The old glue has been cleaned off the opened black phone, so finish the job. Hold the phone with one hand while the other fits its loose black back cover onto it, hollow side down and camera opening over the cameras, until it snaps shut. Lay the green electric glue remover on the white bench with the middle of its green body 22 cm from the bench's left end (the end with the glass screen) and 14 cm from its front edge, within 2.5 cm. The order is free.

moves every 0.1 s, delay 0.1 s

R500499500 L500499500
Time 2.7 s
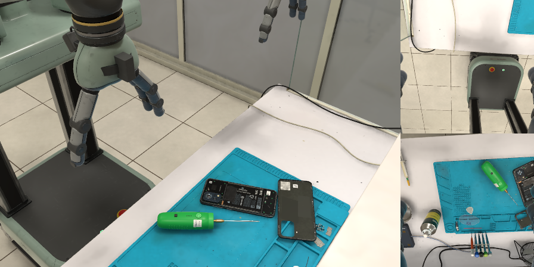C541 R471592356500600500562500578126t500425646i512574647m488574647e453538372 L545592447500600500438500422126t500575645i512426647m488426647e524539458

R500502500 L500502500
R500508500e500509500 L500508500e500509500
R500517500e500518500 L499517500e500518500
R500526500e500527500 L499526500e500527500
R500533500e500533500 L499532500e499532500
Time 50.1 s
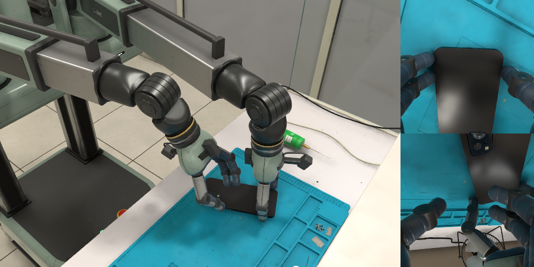C541 R512646372549586489540489591044t500469646i512530647m488530646e461594392 L535658379510600501474503404070t500545645i512458646m488458646e513597398

hold
hold
hold
R494493495t500494500i500506500m500505500 Lt500497500i500501500m500503500
R489487489t500487500i500513500m500513500 Lt500499500m500501500
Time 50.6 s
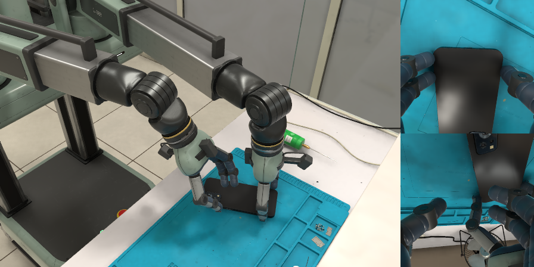C541 R512645371549587489540489591044t500469646i512530647m488530646e460593391 L535658379510600501474503404069t500544646i512458647m488458646e513597398

R484483484m500512500 Lt500501500i500499500m500499500
R482481483 L500497501t500503500i500496500m500497500
R482481483 L501486502t500505500i500494500m500495500
R482480483 L502474505t500512500i500487500m500488500
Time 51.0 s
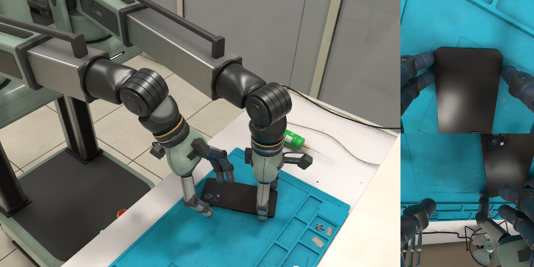C541 R508641367549587489540489591068t500457646i512542647m488542647e457590388 L535658379510600501474503404072t500546646i512457647m488456647e513597398

R482480483 L504464512t500510500
R482480482 L507458519t500506500
R482480482 L510456527
R483481483 L513455532
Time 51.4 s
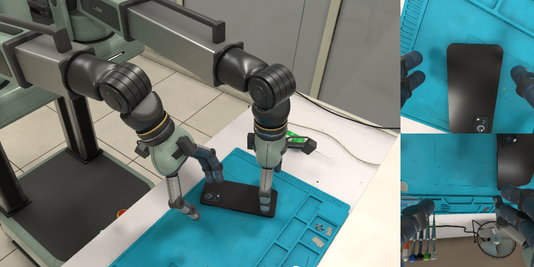C541 R502635362549587489540489591069t500456646i512543647m488543646e452585383 L537649382510600500474503404094t500556646i512445647m488446647e514589401

R487487488 L514455535
L514457535
L510469526
R499498500 L506482515
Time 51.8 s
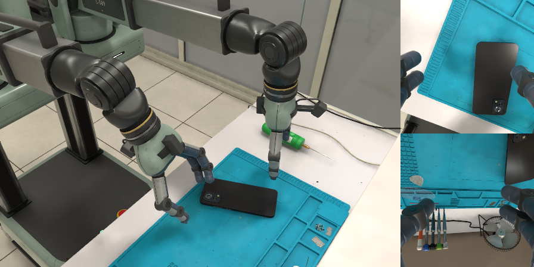C541 R497630357549586489540489591069t500456646i512543647m488543646e448581380 L541635392510600500474503404094t500556646i512445647m488445647e518577410

hold
hold
hold
hold
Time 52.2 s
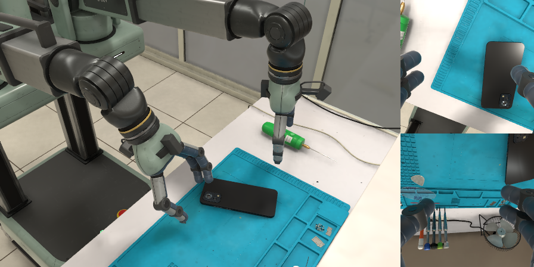C541 R497630357549587489540489591069t500456646i512543647m488543646e448581380 L542631396510600500474503404095t500556646i512445647m488445647e519574413

hold
hold
hold
hold
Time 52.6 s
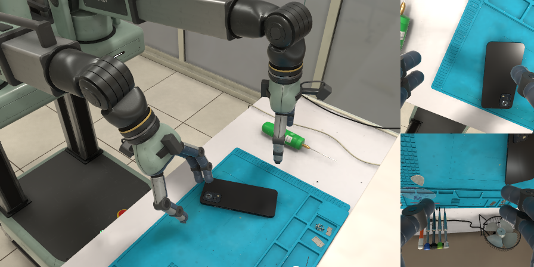C541 R497630357549587489540489591069t500456646i512543647m488543646e448581380 L542631396510600500474503404095t500556646i512445647m488445647e519574413

hold
hold
hold
hold
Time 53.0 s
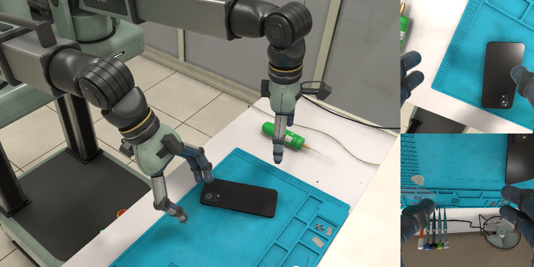C541 R497630357549587489540489591069t500456646i512543647m488543646e448581380 L542631396510600500474503404095t500556646i512445647m488445647e519574413

done
